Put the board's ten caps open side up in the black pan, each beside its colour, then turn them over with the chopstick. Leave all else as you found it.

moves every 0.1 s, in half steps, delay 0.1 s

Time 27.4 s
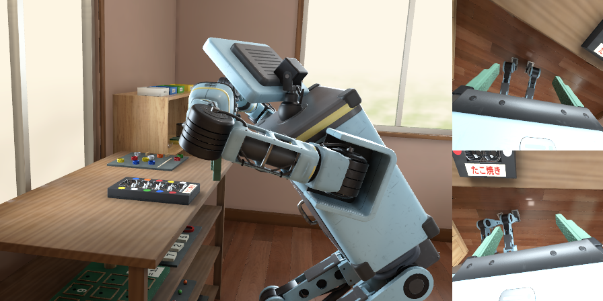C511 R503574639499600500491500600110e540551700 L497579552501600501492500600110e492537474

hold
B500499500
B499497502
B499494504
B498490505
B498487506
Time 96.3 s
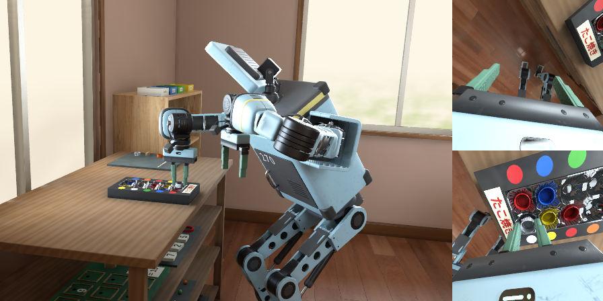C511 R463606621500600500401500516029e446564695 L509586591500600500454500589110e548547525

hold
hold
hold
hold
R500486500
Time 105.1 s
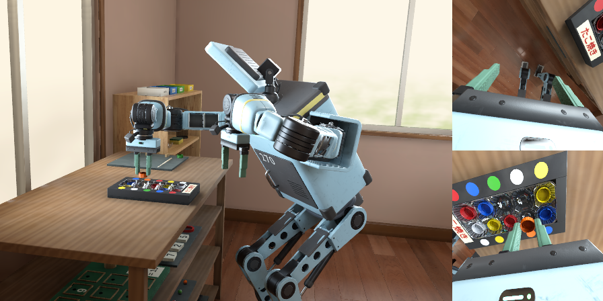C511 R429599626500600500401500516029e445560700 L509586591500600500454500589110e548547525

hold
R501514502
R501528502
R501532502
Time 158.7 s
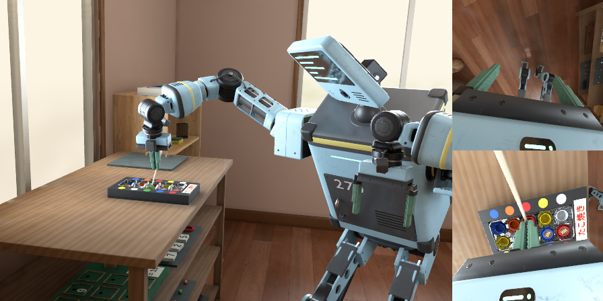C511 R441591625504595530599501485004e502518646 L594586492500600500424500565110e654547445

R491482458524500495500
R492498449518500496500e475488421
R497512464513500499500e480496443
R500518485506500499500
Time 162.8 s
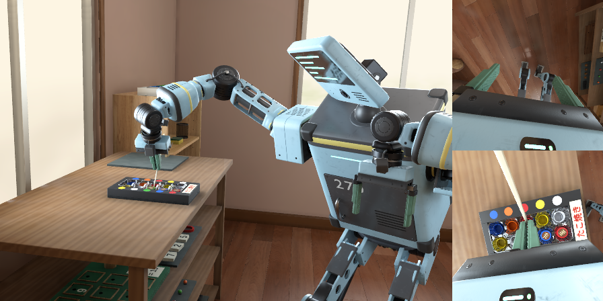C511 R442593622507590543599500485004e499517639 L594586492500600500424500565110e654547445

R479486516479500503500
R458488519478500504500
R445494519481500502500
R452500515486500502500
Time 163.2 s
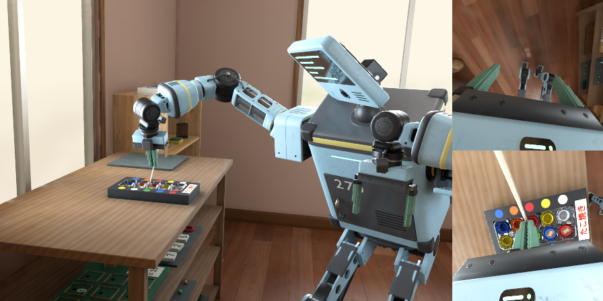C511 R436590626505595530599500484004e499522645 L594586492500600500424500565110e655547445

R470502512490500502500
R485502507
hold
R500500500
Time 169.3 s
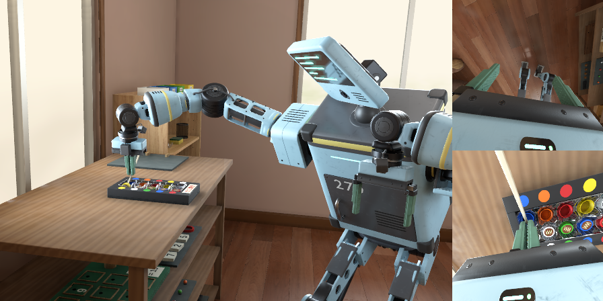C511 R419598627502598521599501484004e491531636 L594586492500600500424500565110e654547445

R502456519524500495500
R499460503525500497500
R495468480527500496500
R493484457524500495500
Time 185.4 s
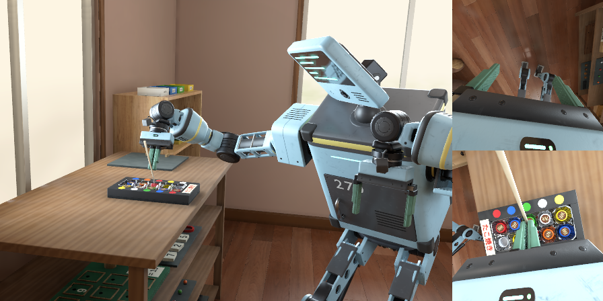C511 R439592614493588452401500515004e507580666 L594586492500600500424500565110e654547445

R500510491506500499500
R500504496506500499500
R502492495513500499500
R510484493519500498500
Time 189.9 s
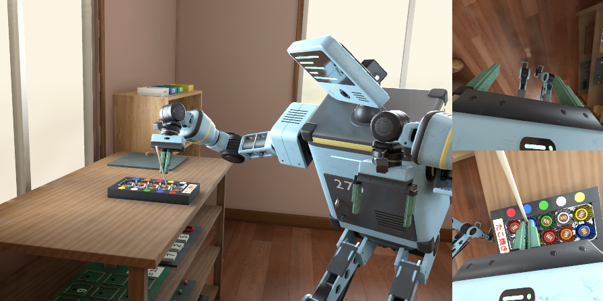C511 R451593611493591460401500515004e511579669 L594586492500600500424500565110e654547445

R552492485518500496500
R548500485514500496500
R532504488510500498500
R515502493
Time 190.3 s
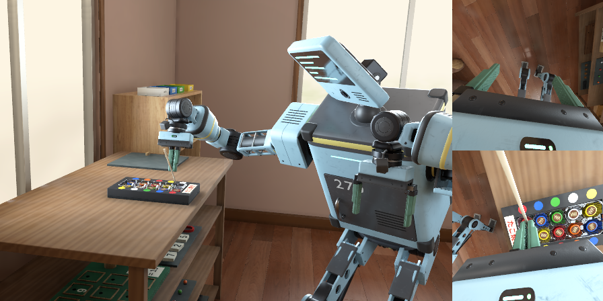C511 R460591607495596471401500516004e510578669 L594586492500600500424500565110e654547445

R504500498502500499500
R500500500
hold
R500504500
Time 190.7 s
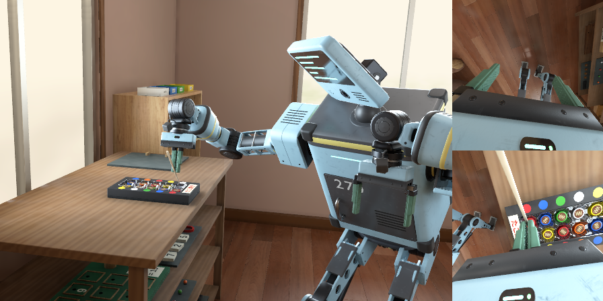C511 R461592607496596473401500516004e510578669 L594586492500600500424500565110e654547445

R501520502
R499536503
R499538503
R500528500504500500500
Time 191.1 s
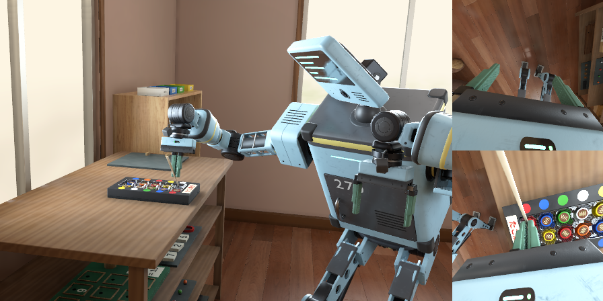C511 R461598607496596473401500516004e512580670 L594586492500600500424500565110e654547445

R500518500506500499500
R501510502508500498500
R502510504514500498500
R501508506519500498500
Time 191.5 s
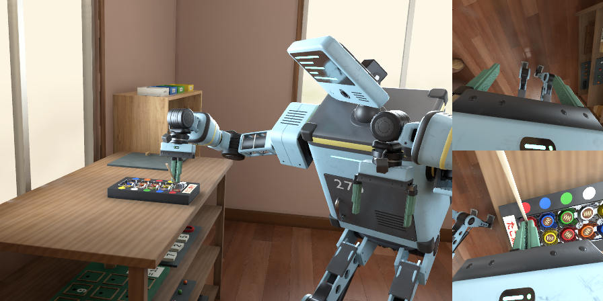C511 R461601608497598480401500516004e511579670 L594586492500600500424500565110e654547445

R502506508514500498500
R501504513
R501502513500500500500
R502496510494500501500
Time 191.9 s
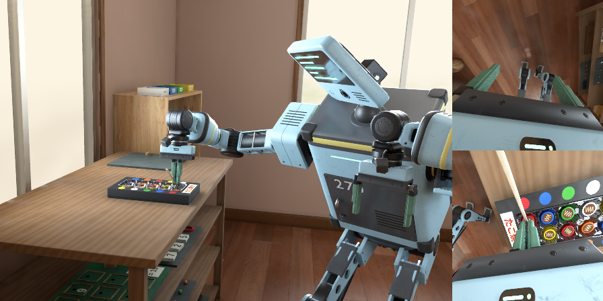C511 R461602610498599486401500516004e511578670 L594586492500600500424500565110e654547445

R501486502484500503500
R498474492476500505500
R496464482475500503500
R495456480477500502500
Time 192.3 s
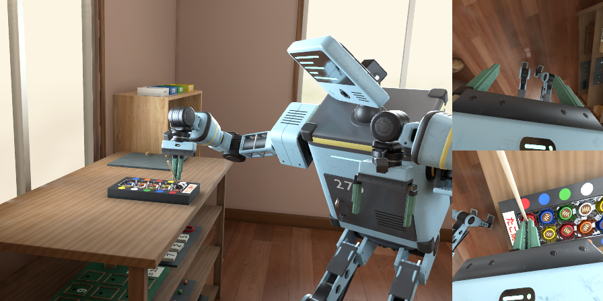C511 R461597609496596471401500516004e513582670 L594586492500600500424500565110e654547445

R499460498475500503500e511512506
R504470522473500504500e530520517
R507486543478500504500e545524526
R508496551482500504500e548516528
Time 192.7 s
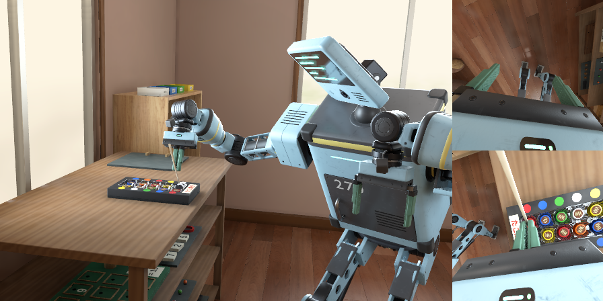C511 R462590612493589454401500515004e518585673 L594586492500600500424500565110e654547445

R506510537487500501500e539512522
R502516514494500501500
R498512492500500500500
R495502476
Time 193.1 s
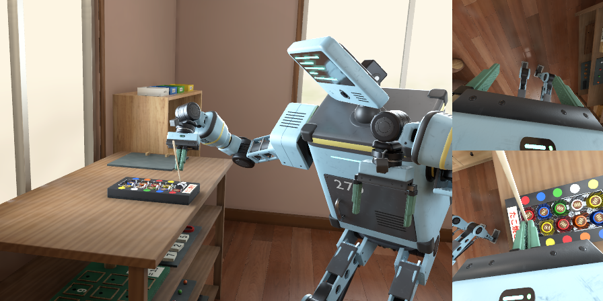C511 R462592616492586449401500515004e523587676 L594586492500600500424500565110e654547445

R496498471502500499500
R496500471502500499500
R498506477504500500500
R500512485506500499500
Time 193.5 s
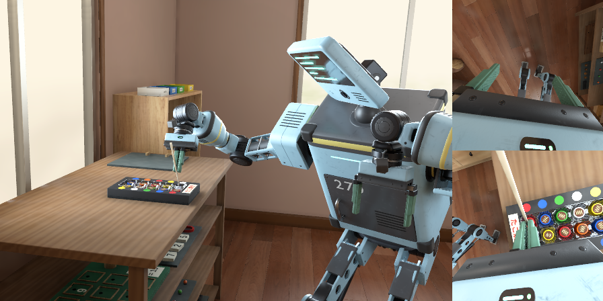C511 R461593611492587451401500515004e520585675 L594586492500600500424500565110e654547445

R498510492506500499500
R497504495506500499500
R500492496513500499500
R499484494521500497500
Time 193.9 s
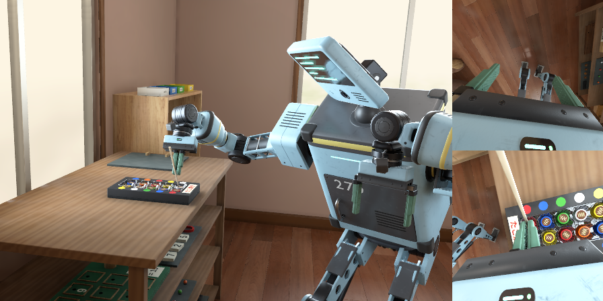C511 R461593609493590457401500516004e518582674 L594586492500600500424500565110e654547445

R498488490524500495500
R497496488524500495500
R498500490517500499500
R500500496
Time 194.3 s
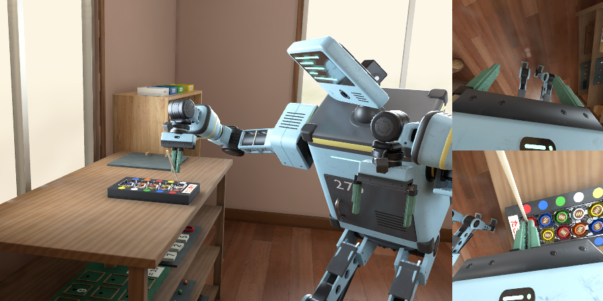C511 R461592607496596472401500515004e511574671 L594586492500600500424500565110e654547445

hold
hold
R500492500
R500484500
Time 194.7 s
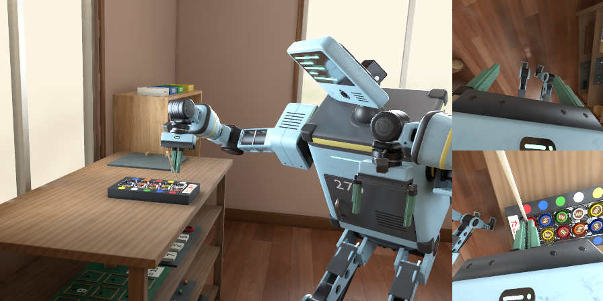C511 R461591607495596473401500516004e511574671 L594586492500600500424500565110e654547445

R500474500499500498500
R500468500
R500472500
R500480500
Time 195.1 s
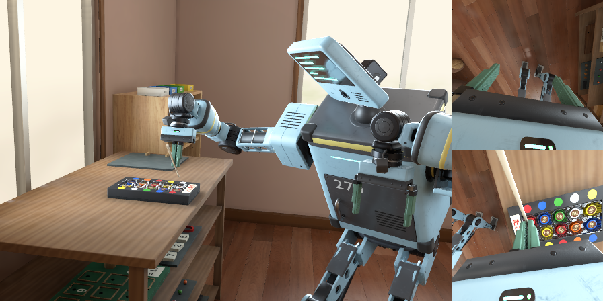C511 R461585607496596472401501515004e509572670 L594586492500600500424500565110e654547445

hold
hold
R500500500
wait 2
B499497500
B497493500
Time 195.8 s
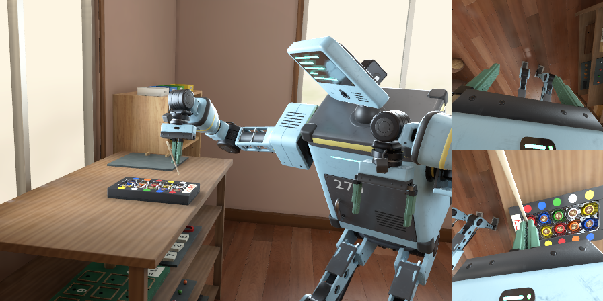C511 R461584607496596472401501515004e508572670 L594586492500600500424500565110e654547446

B495488500
B494482499
B492478499
B491474499
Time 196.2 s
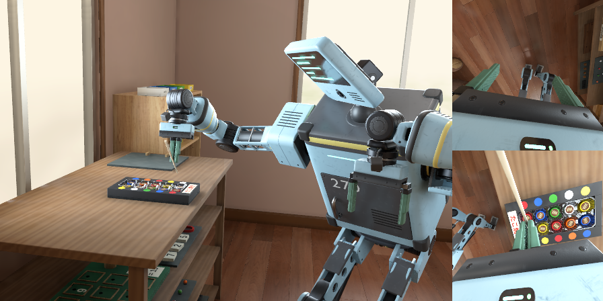C511 R458584613496596472401500516004e505572677 L591586497500600500424500565110e650547452

B489471500
B488468500
B488466499
B487464499
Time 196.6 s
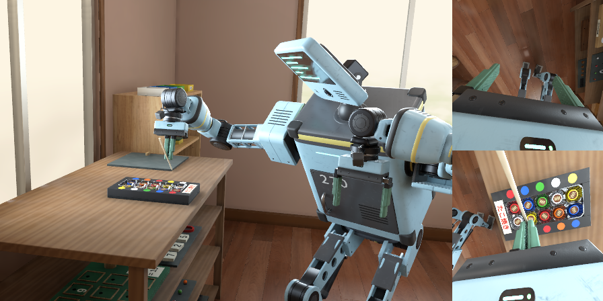C511 R451584625496596472401500516004e498572690 L584586510500600500424500565110e643547465

B487464499
B487464499
B487465499
B487466499
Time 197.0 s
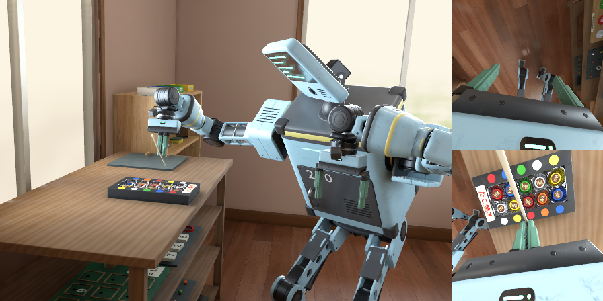C511 R443584640496596472401501516004e489572705 L575586525500600500424500565110e634547480

B488468499
B490471499
B491475500
B492479500
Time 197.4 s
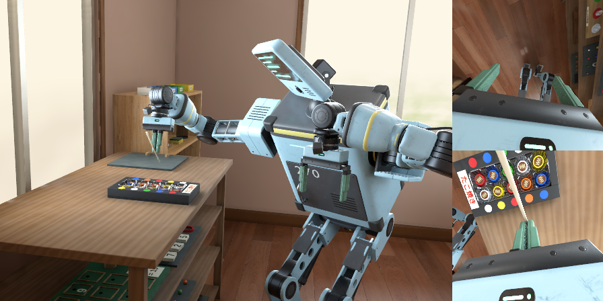C511 R435584654496596472401501516004e483572717 L567586538500600500424500565110e627547492

B494483500
B496488499
R499500498 B497493500
hold
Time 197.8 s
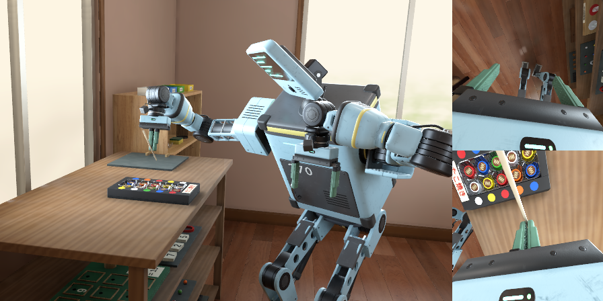C511 R432584660496596472401501516004e480572722 L564586544500600500424500566110e624547497

hold
hold
hold
hold
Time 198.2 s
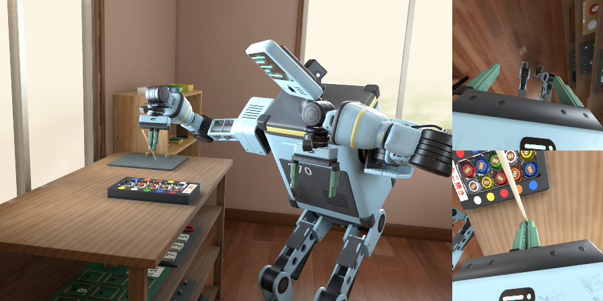C511 R432584660496596472401501516004e480572722 L564586544500600500424500565110e624547497

hold
hold
R500504509503512501500
R498508521506524499500
R498512538510542498500
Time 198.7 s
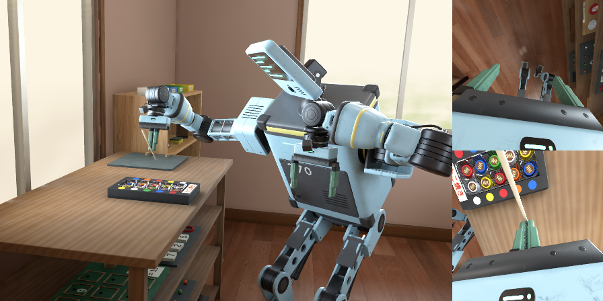C511 R432584661494596474403500522004e481573723 L564586544500600500424500565110e624547497

R497518550514558496500e517504514
R499520555515566493500e523490522
R501520559516568491500e524480524
R501516559512570488500e521470521
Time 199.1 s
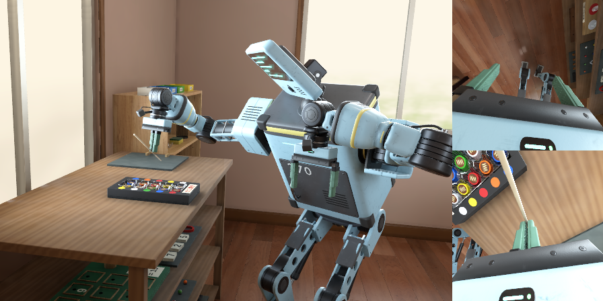C511 R432588672490599487421500562004e486572727 L564586544500600500424500565110e624547497

R502512556511570486500e517464518
R505512553511568486500e517464518
R504510551509568485500e513472514
R504508551504570485500e509486511
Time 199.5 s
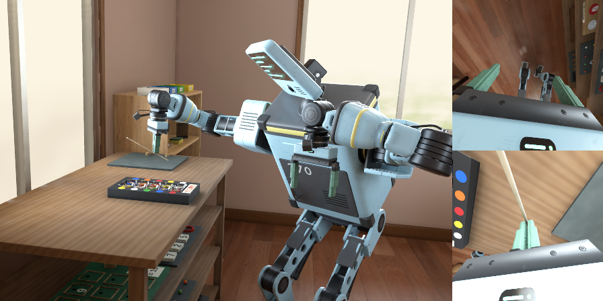C511 R432591684498600499463500593004e489564731 L564586544500600500424500565110e624547497

R504508551504570485500e513482509 Le500498500
R506510550501568484500e516482510
R505510548499570483500
R504508547497570484500
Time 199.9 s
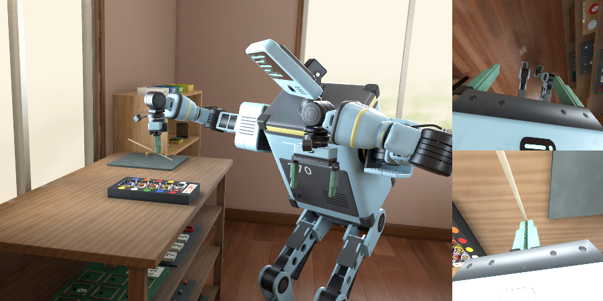C511 R433593695510599498515500599004e492562733 L564586544500600500424500565110e624547497

R502508543495568485500
R503510545491570486500
R501510546490570487500e524502513
R500508544489568490500
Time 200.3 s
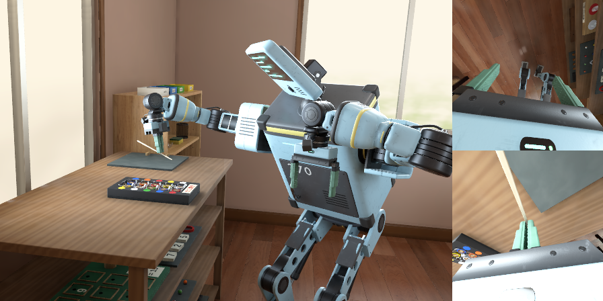C511 R434595705518597485563500577004e496563735 L564586544500600500424500565110e624547497

R500508542489570490500
R498510543485570491500
R494512545484568494500
R496520553485568496500
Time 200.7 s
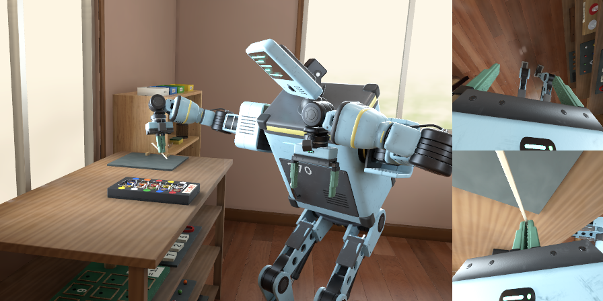C511 R434597715513593466594500535004e502566738 L564586544500600500424500565110e624547497

R496530557486566498500e545518517
R494542553487556501500
R495548542490542502500
R497544523494522501500
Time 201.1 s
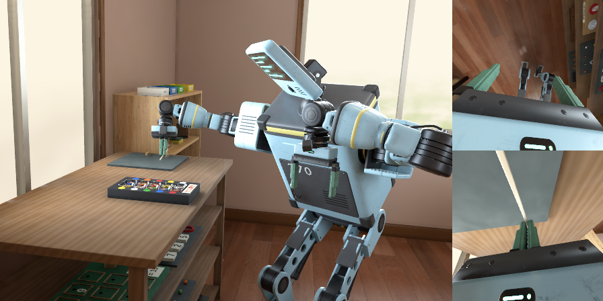C511 R432605726495589454600500490004e511571740 L564586544500600500424500565110e624547497

R500532509498508501500
R499520503
R500514500
R500508500
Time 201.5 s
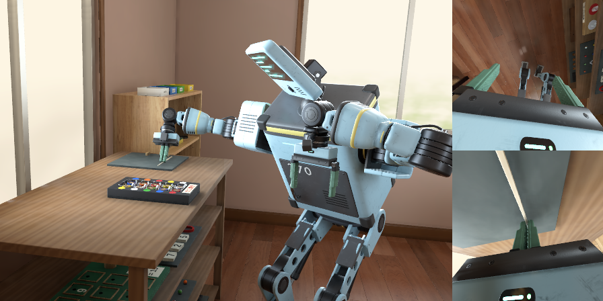C511 R432611729492588453599500483004e512573740 L564586544500600500424500565110e624547497

R500504500500500500513
R500502500
hold
hold
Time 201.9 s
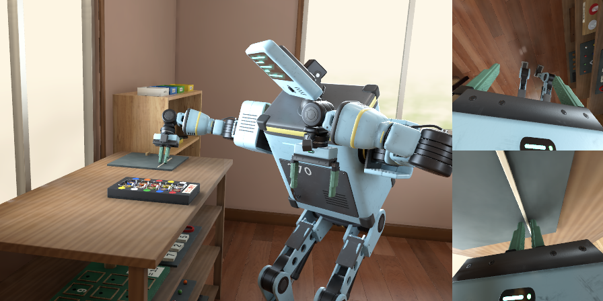C511 R432612729492588453599500483017e512574740 L564586544500600500424500565110e624547497

hold
hold
R500488500
R501474502502500499513
R505454506504500498500
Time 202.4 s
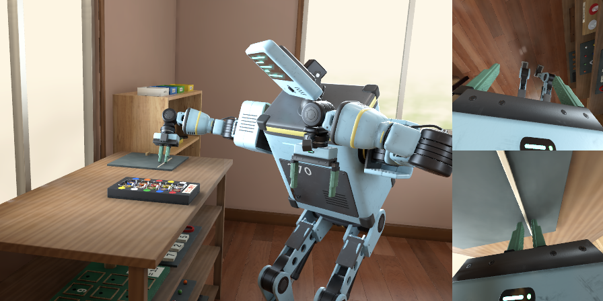C511 R432609729492588454599500483019e512573740 L564586544500600500424500565110e624547497

R512436516508500498540
R523424531514500498534
R534418544521500497540
R538418549522500496539
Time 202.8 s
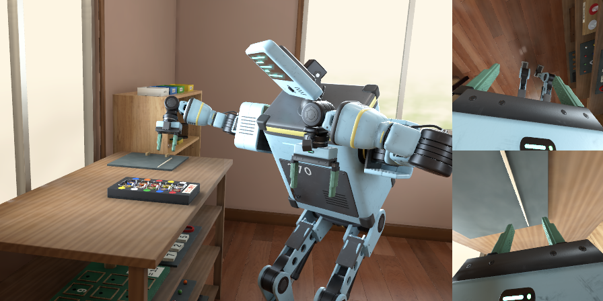C511 R437594735493593463599500483073e514565742 L564586544500600500424500565110e624547497

R537424547522500496538
R528444536518500496500
R518464525512500497500e505468502
R508484512
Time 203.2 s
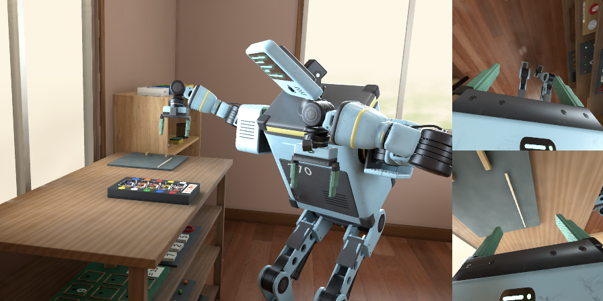C511 R444581743496597475599500483110e516557743 L564586544500600500424500565110e624547497

hold
hold
hold
hold
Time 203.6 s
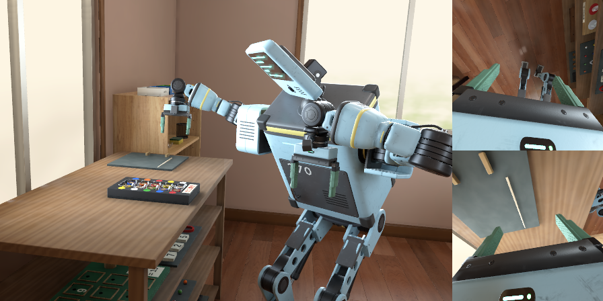C511 R444580743496597476599500483110e516556743 L564586544500600500424500565110e624547497

hold
hold
hold
hold
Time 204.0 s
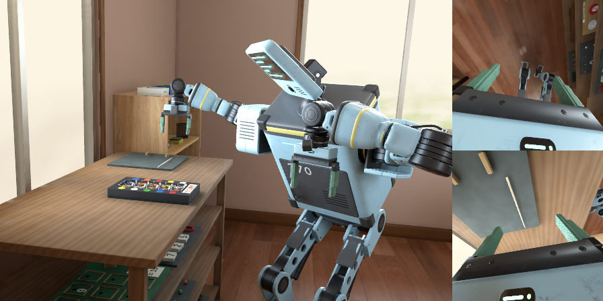C511 R444580743496597476599500483110e516556743 L564586544500600500424500565110e624547497

done
